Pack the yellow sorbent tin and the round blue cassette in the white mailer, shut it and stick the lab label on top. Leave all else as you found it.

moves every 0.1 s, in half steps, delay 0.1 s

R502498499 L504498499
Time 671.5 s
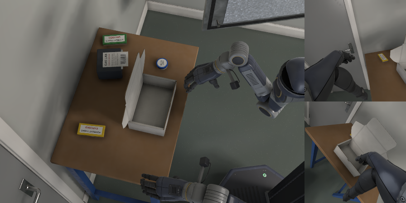C566 R546854420500600500401500488096t515488623i521606624m504606625r487607622l472604602e614861406 L505835326473587542596528505096t515512623i521394624m504394625r487393622l472396602e594856288

L512494499499504504500
L524486498499510513500
L538478496499516519500
L546472496498520523500
L545474496499518521500
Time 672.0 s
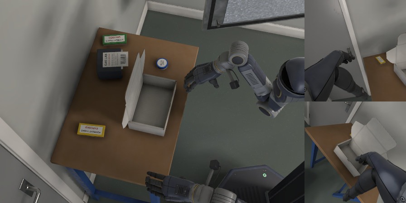C566 R546853420500600500401500488096t515488623i521606624m504606625r487607622l472604602e614861406 L513830325465583545590542493096t515512623i521394624m504394625r487393622l472396602e600859286

R503500497 L536478496498516517500
L524486498499512513500
L512494499
R502498499
L502498499
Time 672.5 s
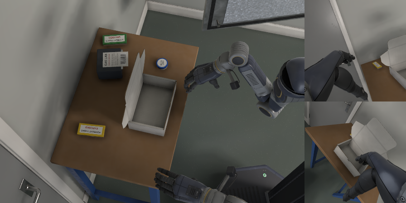C566 R546854420500600500401500488096t515488623i521606624m504606625r487607622l472604602e614861406 L517828325463580547587548487096t515512623i521394624m504394625r487393622l472396602e605861285

hold
B501499496
B504496487
B508492474
B511488461
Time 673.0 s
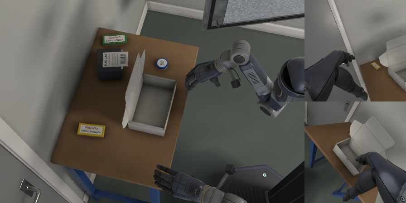C566 R548853424500600500400500492096t515488623i521606624m504606625r487607622l472604602e615861409 L515827331464580548586548483096t515512623i521394624m504394625r487393622l472396602e601861288

B514484450
B517481441
B519479434
B520477429
B521476426
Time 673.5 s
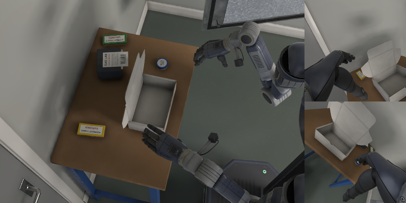C566 R559854454500600500401500515096t515488623i521606624m504606625r487607622l472604602e622861422 L505828370477580555580548464096t515512623i521394624m504394625r487393622l472396602e580861308

B521477426
B520477428
B518478432
B517481439
B515484448
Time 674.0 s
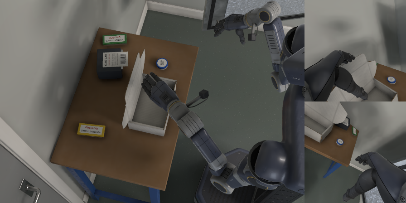C566 R581854483500600499409500541096t515488623i521606624m504606625r487607622l472604602e633861435 L507828417492580559567548444096t515512623i521394624m504394625r487393622l472396602e563861337

B512487458
B508491470
B505495483
hold
hold
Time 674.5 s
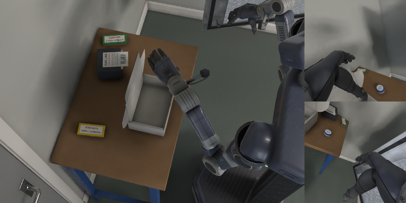C566 R591854491500600500413500550096t515488623i521606624m504606625r487607622l472604602e638861439 L511828433498580560562548438096t515512623i521394624m504394625r487393622l472396602e558861348

hold
hold
hold
hold
R501504498e500506500 L501504498
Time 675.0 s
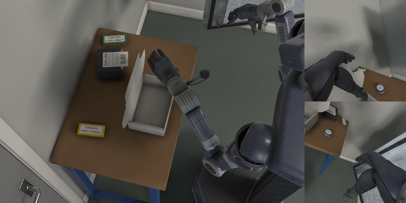C566 R591854491500600500413500550096t515488623i521606624m504606625r487607622l472604602e638861439 L511828433498580560562548438096t515512623i521394624m504394625r487393622l472396602e558861348

R501514496e500516500 L501514496e500516500
R501526496e501528502 L501528496e500528500
R501538498e499538498 L501538496e502538499
R501548498e495544491 L501548498e505542495
R501550498e492544488 L502550499e507544494
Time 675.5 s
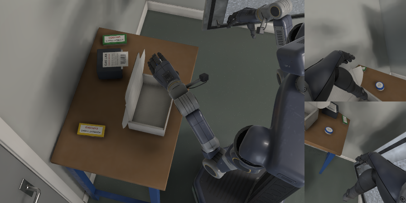C566 R591864491500600500413500550096t515488623i521606624m504606625r487607622l472604602e637870438 L511838432498580560562548438096t515512623i521394624m504394625r487393622l472396602e559869347

R501544498e497542495 L501544498e501542498
R501538498e501540502 L501538498e498540501
R501538498e501540502 L501538498e499540502
R501538498e501540502 L501540498e501540502
R501538498e501540502 L501540498e500540500
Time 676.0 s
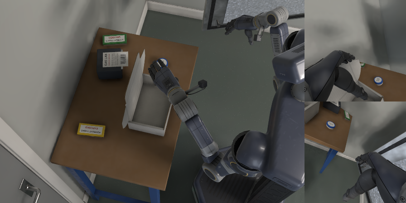C566 R591876491500600500413500550096t515488623i521606624m504606625r487607622l472604602e637881437 L511850432498580560562548438096t515512623i521394624m504394625r487393622l472396602e560880347

R501538498e501540502 L501538498e498540501
R501538498e503540503 L501536498e497540503
R501538498e503540505 L501536498e497540503
R501540498e500542500 L501540498e500542500
R501540498e500540500 L501540498e500542500
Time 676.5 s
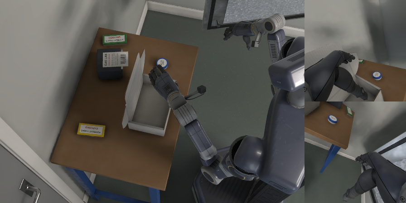C566 R591886491500600500413500550096t515488623i521606624m504606625r487607622l472604602e637892437 L511860432498580560562548438096t515512623i521394624m504394625r487393622l472396602e559892347

R501534498e504538507 L501536496e497540503
R501524498e510536520 L501526498e490536509
R499512498e506520515 L499512498e491520506
hold
hold
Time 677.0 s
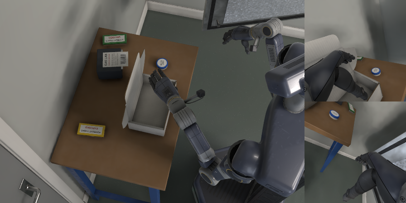C566 R591891491500600500413500549096t515488623i521606624m504606625r487607622l472604602e638899440 L511865432498580560562548438096t515512623i521394624m504394625r487393622l472396602e558899348

hold
hold
R499500498t500501500i500499500m500499500r500499500 L501498496t500499500i500501500m500501500r500501500
R486500495504498501500 L492488479493498504500t500497501i500502501l500501500
R470500489510496499500t500502501i500499501m500498500r500499500l500499501 L483474459486498508500t500489503i500507502m500505500r500503500l500502501
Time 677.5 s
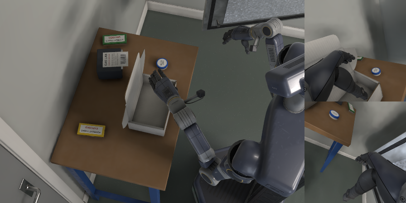C566 R590892491500600501413499549096t515489623i521604624m504606625r487606622l472604602e638900439 L510865431496581558561548437096t515511623i521396625m504394625r487394622l472396603e557898349

R458498484514494498500t500501500r500499500 L471460439478498510500t500499500i500501500m500502500
R450498484516492498500t500501501i500498501m500498500r500498500l500498501 L465454424473496514500t500501500i500501500m500502500r500503500l500501501
R444500484518490497500 L464450419469494517500t500502499m500501500l500502501
R439500481520490499500t500502501m500499500r500498500 L464450419467496515500t500498500i500502500m500503500r500503500l500501501
R435500480522490498500i500499500m500498500l500499501 L464450421467496515500t500494502i500504501m500501500l500502501
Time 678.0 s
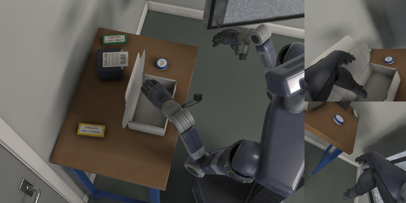C566 R575892488501599516409494542096t515491624i521603625m504603625r488603622l472602603e634900436 L501853411483592535558538428094t515508624i521399625m504399625r488398622l472399604e538889356

R435500480522490498500t500503501i500498500m500497500r500498500 L462452421469496515500t500497500i500503500m500503500r500503500l500499500
R437500482520490499500t500507501i500499500m500499500r500498500 L459456426469498517500t500495501i500503500l500502501e416440471
R440500483520490499500t500502500i500498500m500497500r500497500 L458464430471500516500t500503499i500500499l500499500e412440418
R440500483520488499500t500503501i500497501m500498500l500498501 L449480435471502516500t500500499i500501500m500503500r500502500l500503502e429450391
R437500482518488499500t500498499i500499500l500499500 L440492440469506517500t500500499i500503500m500504500r500504500l500504502e452456391
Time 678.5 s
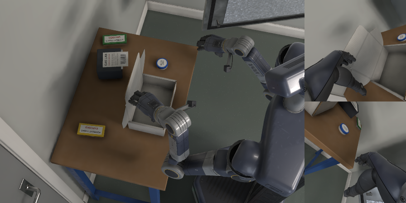C566 R557892484501593536405489531089t515496625i521599626m504600625r488600622l472601604e633900440 L488843390468595508554525420087t515504625i521403625m504402625r488401622l472400605e516873342

R435502482518488499500t500504500i500498500m500499500r500498500l500498501 L433510450472512518500i500503500l500504502e478472396
R433502483516488498500t500498499i500500499m500498500l500502499 L424528465476518517500t500497499i500503500m500503500r500503500l500502501e503496418
R434500485514488496500t500502500i500499500r500498500l500498501 L422548480481522513500t500494501i500504500e520518451
R434500487512486497500t500512501i500494501m500495500r500497500l500497502 L424560496485524512500t500497500i500501500r500502500l500501501
R436502486508484498500t500501500i500499500m500499500r500498500l500499501 L427570507487526512500m500501500
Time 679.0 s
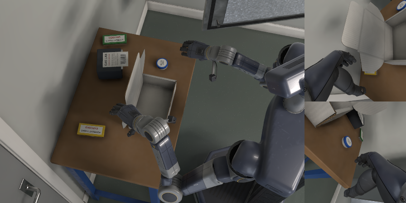C566 R539892480499587549402489518081t515500625i521596626m504597625r488597622l472598606e626896455 L466852381455589493537512408076t515499625i521408625m504406625r488406621l472405607e516872324

R436500484505484497500t500509500i500494500m500497500r500498500l500497501 L431572514490526509500t500499500i500499500m500502500l500501500
R436500486503484495500t500495499i500502499m500499500 L437574521494526508500t500499500i500501500r500501500
R434500487501482496500t500505500i500498500m500497500r500498500l500498501e451466548 L438576523494526508500r500501500l500501500
R437500488497480495500t500496499i500500499 L440578524493528506500r500501500l501503501
R439500490494480493500t500498499i500498500r500498500l500498501 L440576524495526505500t500499500i500501500m500501500r500501500l500501501
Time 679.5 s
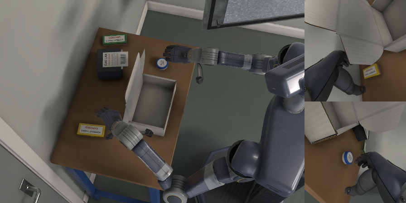C566 R520892476495586550400494501074t515504625i521593625m504593625r488594622l472596607e613887468 L447873387449586498512505401074t515498624i521408625m504408625r488408621l472407608e520877323

R445500490492482494500 L440576524495526505500r500501500l501502501
R452500490492484494500t500499500m500499500 L441574526495526505500i500501500m500501500r500501500l500499500
R461498492495488495500 L450562522495522505500
R469498494495490497500t500501500 L462548519497518505500l500499500
R482498496496494499500 L478526512499510504500
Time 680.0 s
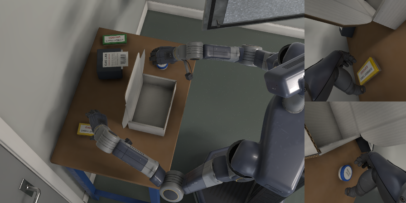C566 R506893474494590543401500487075t515502624i521592625m504592625r488593622l472594608e603880473 L431893393446584506489500401073t515497624i521409625m504409625r488409621l472407608e516874328

R496498499
hold
hold
hold
hold
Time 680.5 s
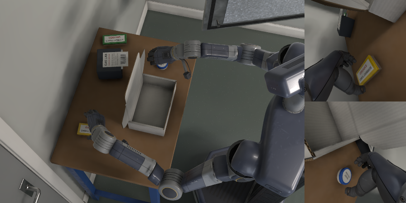C566 R506893474494590543401500487075t515502624i521592625m504592625r488593622l472594608e602880473 L431893393445583506489500401073t515497624i521409625m504409625r488409621l473407608e516873329

hold
R504500501 L504498499
hold
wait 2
R502510501 L499510502
R505522505 L497522503500502500500
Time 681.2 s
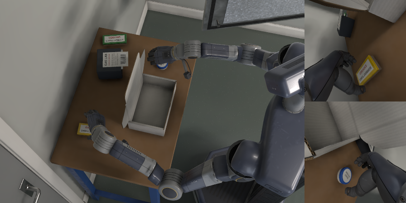C566 R506895474494590543401500487075t515502624i521592625m504592625r488593622l472594608e603880473 L430895393445583506489500401073t515497624i521409625m504409625r488409621l473407608e516874329

R505528505 L497526503
R503528503t500502500i500497500m500497500r500497500l500498501 L499526502t500497500i500503500m500503500r500503500l500503501
R502526501t500507500m500498500 L501524502t500494500m500502500
R502520501t500502500m500498500 L502520499t500497500m500503500
R502512499 L502510499t500493500i500504500m500502500
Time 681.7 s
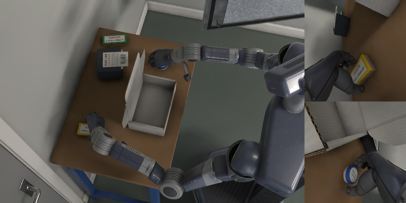C566 R506902475494590543401500487068t515506624i521589625m504590625r488590622l472592608e606883471 L430901394445583507488500401066t515493624i521412625m504412625r488411621l473410609e517875330

L504502499t500501500i500501500m500501500
Li500499500
Rt500505500i500496500m500496500r500496500l501496501 Lt500497500i500504500m500504500r500504500l500505500
Rt500512500i500488500m500488500r500488500l501488501 Lt500489500i500512500m500512500r500512500l500512500
Rt500512500i500488500m500488500r500488500l500488500 Lt500494500i500507500m500508500r500508500l500507500
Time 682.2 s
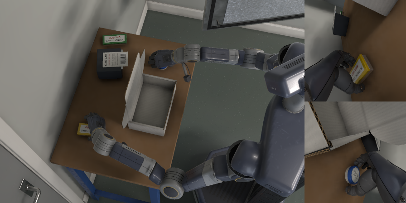C566 R506902475494590543401500487059t515510624i521584626m504584625r488585622l473585610e606884470 L430901394445583507488500401055t515488625i521419625m504418625r488417622l473417609e518875330

Rt500502500i501500500m499500500r500494500l500496499 Lt500495500m500501500r500506500l500504500
Rt500508500i500498500m500501500r500497500l500499500 Lt500488498i500504499m500500499r500503500
Rt501516498i500493499m500498499 Lt501480497i500509499m500503499
Rt501521496i499488499m500494499r500498500l500498500 Li500510499m500505499l500501500
Ri499488498m500494499 L502498499t501481496i500514498m500509499r500504500l500504500
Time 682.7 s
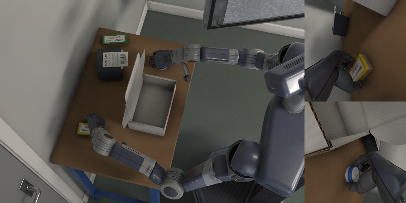C566 R506902475494590543401500487048t515518624i521581626m504581625r488577622l473579609e606884470 L430902394445583507488500401047t516482624i521421625m504419625r488423622l473421609e518875330

Rt501520496i499485498m500492499r500497500l500497500 Lt501481496
Ll500503500
Lt501480496
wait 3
R502496499
hold
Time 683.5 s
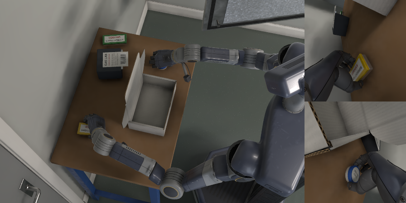C566 R506902475494590543401500487047t515518624i521581625m503580625r488574622l473576609e606884471 L430902394445583507488500401046t515482624i521422625m504420625r488427622l473425609e517875330

hold
hold
R504482493 L505486495
R505462482 L506472490
R506444469502498501500e477478515 L509464487
R506434459506496500500 L514462484501498502500
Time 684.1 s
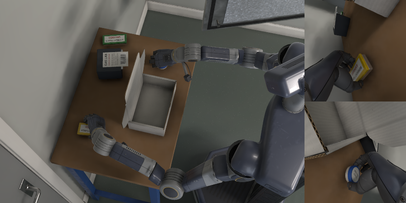C566 R507896473494590543401499487047t515518624i521581625m503580625r488574622l473576609e603881472 L430898393445583507488500401046t516482624i521422625m504420625r488427622l473425609e517875329

R499432444513490503500 L517458479501496502500
R495436429520484505500 L522456473502494501500
R490448418522480504500 L533462468505490505500e522518473
R486462411520478505500 L542472464506486507500
R484486409511476501500 L547478460506484507500
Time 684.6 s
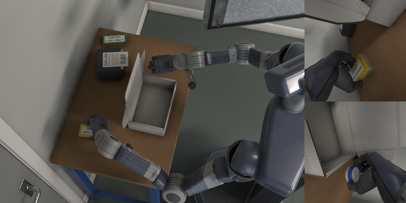C566 R504879452482581556404499471047t515518624i521581625m503580625r488574622l473576609e591875472 L438887384442581505496503400046t516482624i521422625m504420625r488427622l473425609e523880322

R481512414501474496500e467490484 L551478459508484506500
R483538436492478494500 L551480459508484508500
R490552461486484493500 L551482459508482508500
R497560482481488493500 L556482460508482508500
R499560496479490493500 L558480462506482509500
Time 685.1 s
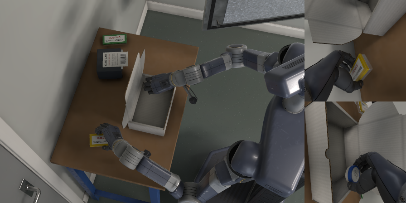C566 R500889436478586546411502454047t515518624i521581625m503580625r488574622l473576609e589877468 L451882373435576501512512401046t516482624i521422625m504420625r488427622l473425609e539891319

R500548500484494496500 L557482466506480507500
R502536501491498498500 L558482470508480506500
R502528499 L561484481506482507500
R502524499498500501500t500515497i500489499m501494499 L565486495503484505500
Rt500505500i500496500m500498500 L565490509503486505500
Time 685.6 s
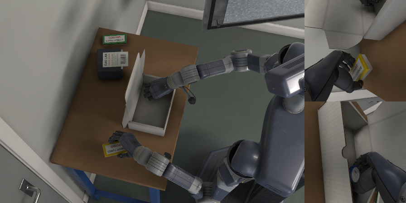C566 R499900436479590538412500452048t515518624i521581625m503580625r488574622l473576609e594882466 L467878366431572494528519406046t516482624i521422625m504420625r488427622l473425609e557899324

R504504501t500499500i500501500m500501500r500501500l500501500 L560492523501486504500
Rt500498500i500502500m500502500r500503500l500503500 L556494537501488502500
R502498499t500498500i500504500m500504500r500504500l500504500 L552496546498492501500
Rt500497500i500504500m500504500r500505500l500505500 L543500553498496499500
R502494499t500490500i500507500m500507500r500512500l500509500 L537502558497498497500
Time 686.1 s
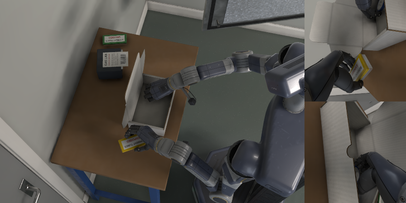C566 R500900436479590538412500452055t515514625i521585626m503584625r488578622l473580609e595882466 L482877376430571487536520409046t516482624i521422625m504420625r488427622l473425609e567901330

R501478498i500504500m500504500 L533504561495500497500
R503458497 L531504562495500497500
R505436495l500501500e471470516 L529504563495500497500e449492503
R507420494496502501500t500501500i500501500m501500500r500499500l500502500e465462518 L529504563495500497500
R505414497490506501500t501506500i500498500m501499500r500499500 L526506559497500495500
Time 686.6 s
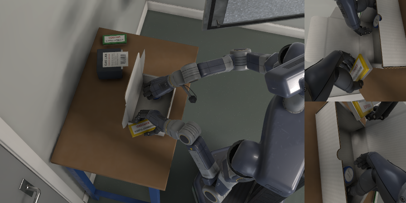C566 R500887435478590537412499452068t515506624i521589626m504588625r488588622l472589609e589876469 L490878393433572483538514408046t516482624i521422625m504420625r488427622l473425609e556899331

R504412501482512503500t500503500m500497500r500498500l500499500 L524508558497500495500
R505406505477516506500t500504500m500498500 L521512554497498495500
R506404507473520507500t500510500i500495500m500496500r500497500l500499500 L520516551496498493500
R504404507471522506500t500501500i500499500m500499500l499501499 L513522542498498492500
R504404507471522506500t500506500i500496500m500497500r500497500l499501499e471460508 L507528535497498490500
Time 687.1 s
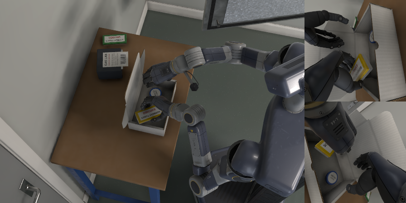C566 R501862436478596519406485469055t515515625i521584626m504584626r488585622l474583611e582868470 L495883408438575480540509409046t516482624i521422625m504420625r488427622l473425609e546896337

R505408509471520506500t500497500i500498500l499501499 L501532527499496488500
R503416512471518506500t500499500i500497500m500497500r500497500l499504498 L497536519499496488500
R500428516470518504500i500498500l499501499 L493538514499496488500
R499440521469518502500t500501500i500497500m500497500r500497500l499505498 L490536509499494488500
R497454528468516503500t500505500m500498500l499500498 L493530506500496492500
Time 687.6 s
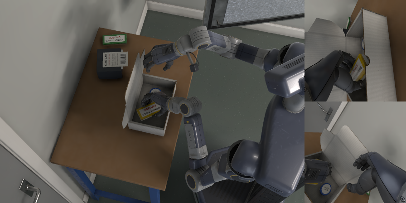C566 R501842439476597498403476490053t515513625i521581626m504581626r488582622l473581611e576859471 L494892413447581476544502410046t516482624i521422625m504420625r488427622l473425609e544895340

R494466533467514501500t500503500i500497500m500497500r500497500l499506498 L497524505501498496500
R493480537466512499500t500504499l499498498 L501520502501498496500
R492492539464510497500t501509498i500494499m500496499r500497500l500496499 L500518500
R489504542464508497500t500503500i500498500m500498500 L500516500
R489510542468506498500t500498501 L502514499
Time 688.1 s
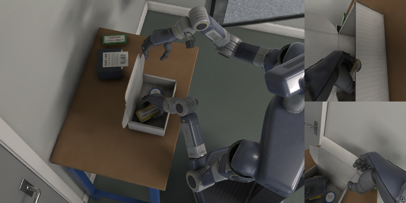C566 R499836447475592469403477509039t516522623i521575625m504577625r488577622l473580609e577861472 L493899414451583475546501411046t516482624i521422625m504420625r488427622l473425609e546896339

R495510526481504499500 L502508499
R500502506494502500500
hold
hold
hold
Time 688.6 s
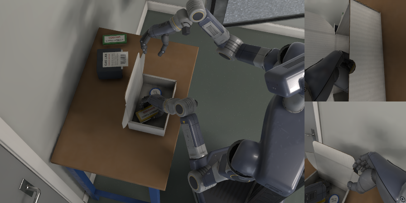C566 R497837452475588459403479514043t515518625i521576626m504576626r488577622l473579609e578862472 L493901414451583475546501411046t516482624i521422625m504420625r488427622l473425609e546896339

R502500499
L501500498
hold
L501498498
hold
